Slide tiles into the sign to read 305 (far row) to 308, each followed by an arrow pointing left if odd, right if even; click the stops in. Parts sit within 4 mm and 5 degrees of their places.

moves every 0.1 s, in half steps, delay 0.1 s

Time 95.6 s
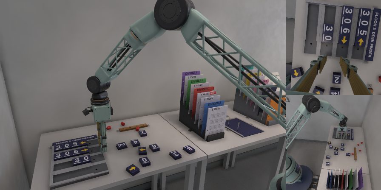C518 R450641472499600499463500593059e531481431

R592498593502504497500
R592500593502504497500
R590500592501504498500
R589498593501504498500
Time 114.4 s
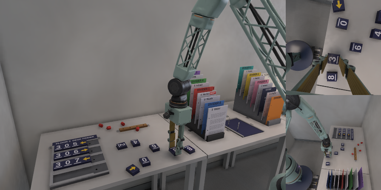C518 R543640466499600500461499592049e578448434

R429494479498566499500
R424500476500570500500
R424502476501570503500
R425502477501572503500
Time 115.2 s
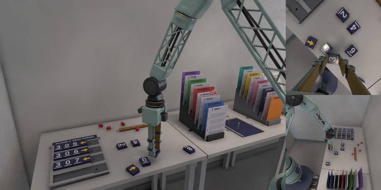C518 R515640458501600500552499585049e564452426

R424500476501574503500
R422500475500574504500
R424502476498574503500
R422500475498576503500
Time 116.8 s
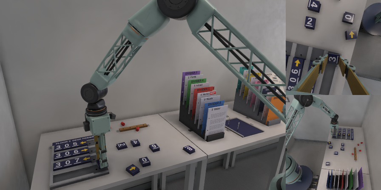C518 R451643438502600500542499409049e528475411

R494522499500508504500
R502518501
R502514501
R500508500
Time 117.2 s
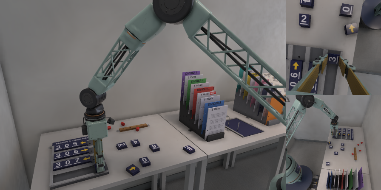C518 R450646438500600500539500408049e527477412

hold
hold
R489506496
R476506490
R457506482
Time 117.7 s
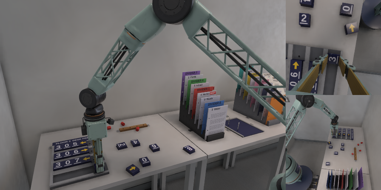C518 R448646437500600500539500408049e527477412

R449506477
R452506479
R467506485
R483506493
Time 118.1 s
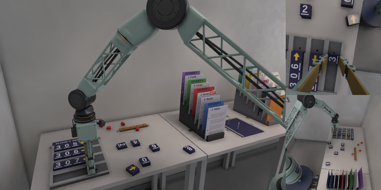C518 R439646433501600500539500408049e522481409

R492506498
hold
hold
R500506500500498500510
hold
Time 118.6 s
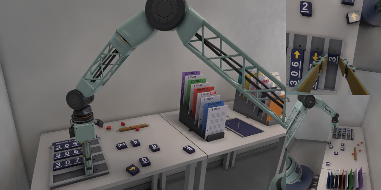C518 R438646433500600500539500408049e521482409

hold
R501504498
R501502498
R504488500
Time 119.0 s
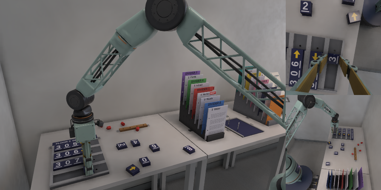C518 R438647433500600500539500408058e521482409

R511474504
R541470512
R575480523500502500500
R608490533
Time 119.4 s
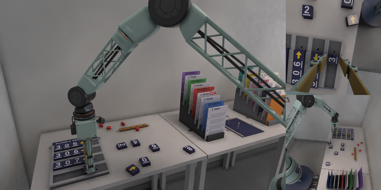C518 R441643434500600500540500408059e525478409

R626494538
R632498540
R632500540
R634500541500502496500
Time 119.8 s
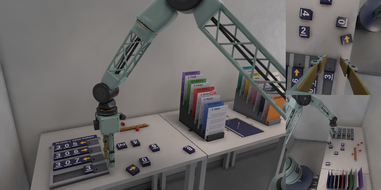C518 R465641441498600500539501408059e538467414

R634500541
R627504539
R616510535
R583516525
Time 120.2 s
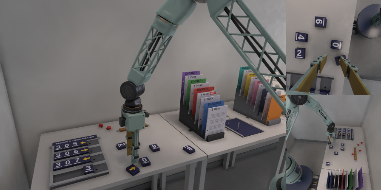C518 R495642450498600500538501407059e554457422

R549522515
R519516507
hold
hold
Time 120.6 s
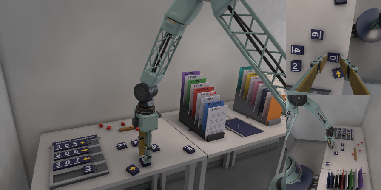C518 R504645453499600500538500407059e555457424

hold
R501510498
R501518498500502500500
R501524498
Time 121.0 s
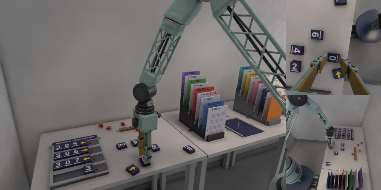C518 R504645453500600500538500407059e554458424

R500520500
hold
R500504500
R500500500
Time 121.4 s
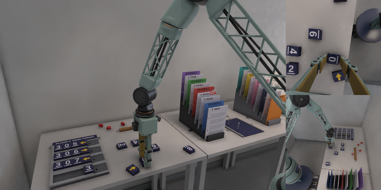C518 R504650453500600500537500407059e551460426

hold
R500500500500500500460
R500500500500500500460
R500500500500500500460
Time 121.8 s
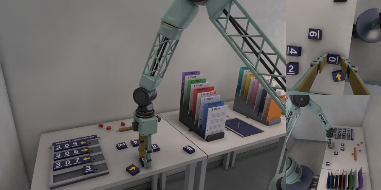C518 R504650453500600500537500407059e551460426

R500500500500500500460
R500500500500500500490
R500500500500500500490
R500498500500500500490
R500488500
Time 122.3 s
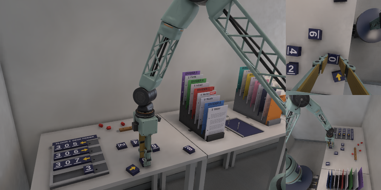C518 R504650453500600500537500407049e551460426

R498474499
R492456498
R480450495
R448462486
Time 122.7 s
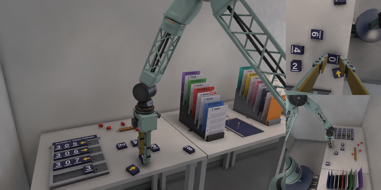C518 R502642452499600500537501407049e555456422

R414484478
R386498469499498497500
R378502466500498500500
R374502466
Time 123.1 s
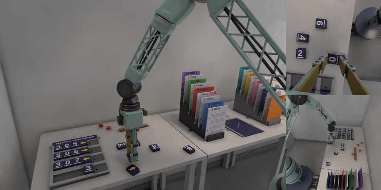C518 R485640447502600500538499407049e549459418

R374502466500498504500
R377506465
R385512468
R412520477
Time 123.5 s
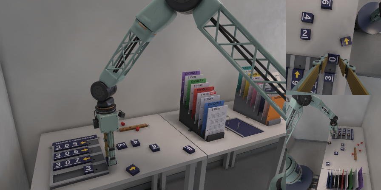C518 R457640440503600500538499408049e532471412

R444526486
R476528493
R494524499
R502520501500498504500
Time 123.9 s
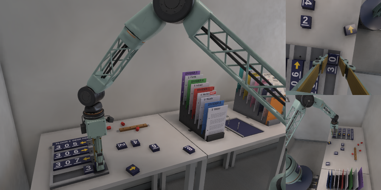C518 R450645437502600500539499408049e527476411

R500512500
R500506500
hold
hold
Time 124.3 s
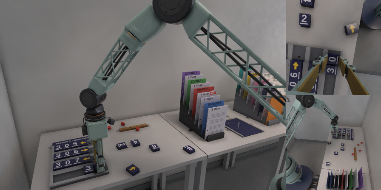C518 R450647438500600500539500408049e527477412

R489506496500502500500
R476506490
R457506482
R448506479
R450506478
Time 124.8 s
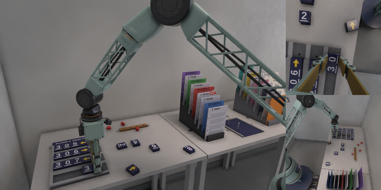C518 R446647436501600500539500408049e525479411

R459506483
R479508492
hold
hold
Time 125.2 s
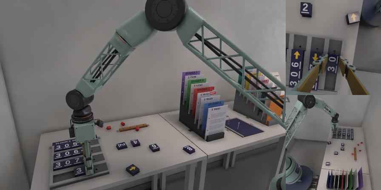C518 R438646433500600500539500408049e521482409

hold
R500506500501500498510
R500506500500500500500
hold
